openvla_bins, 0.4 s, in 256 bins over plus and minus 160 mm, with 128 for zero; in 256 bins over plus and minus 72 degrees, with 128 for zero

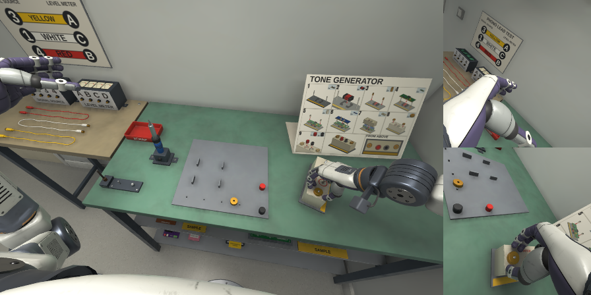R 298 131 567, 0 65 76, -52 -65 55, 33, tips 15 23 125, 24 71 126, 6 71 125, -10 40 66, -21 39 60. L -335 -156 393, 67 -29 68, 69 59 -42, 96, tips 15 12 123, 21 -106 124, 4 -106 125, -13 -107 122, -28 -104 102. Base. Camera 1447, 0 -65 -76

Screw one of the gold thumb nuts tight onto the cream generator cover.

129 128 128 128 128 128 62 128 132 128 128 123 128 128 124 128 128 128 128 128 128 128 128 128 128 128 128 128 255 128 128 128 128 128 128 128 128 128 128 128 128 128 128 128 128 128 128
